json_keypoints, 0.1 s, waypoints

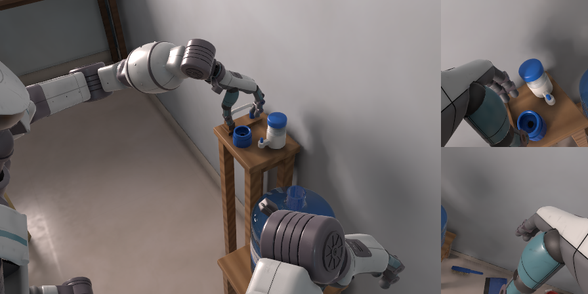R 677 -393 988, 0 0 -100, 100 0 0, 119, tips 21 -14 152, 30 130 154, 6 130 155. L 767 259 867, 2 -1 -100, -99 -13 -2, 68, tips 21 -14 153, 34 -102 155, 9 -103 154. Camera 372 -672 1664, 24 70 -67, 93 -36 -4
{"right": {"points": [676.8, -393.0, 1108.2, 607.3, -392.8, 988.2, 746.3, -392.9, 988.2], "thumb": [21.3, -13.6, 151.9], "index": [29.9, 129.6, 153.6], "middle": [5.7, 130.2, 154.5]}, "left": {"points": [764.8, 259.9, 986.7, 723.0, 253.7, 866.1, 810.6, 264.9, 867.4], "thumb": [21.5, -13.8, 153.2], "index": [33.7, -102.2, 154.6], "middle": [8.7, -102.8, 154.5]}}

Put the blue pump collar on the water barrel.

{"right": {"points": [676.9, -392.6, 1107.6, 607.4, -392.5, 987.6, 746.4, -392.6, 987.7], "thumb": [21.2, -13.5, 151.9]}, "left": {"points": [764.7, 260.1, 921.7, 724.1, 254.4, 801.1, 809.4, 264.5, 802.5], "thumb": [21.4, -15.8, 153.2], "index": [33.7, -100.2, 154.6], "middle": [8.7, -100.8, 154.5]}}
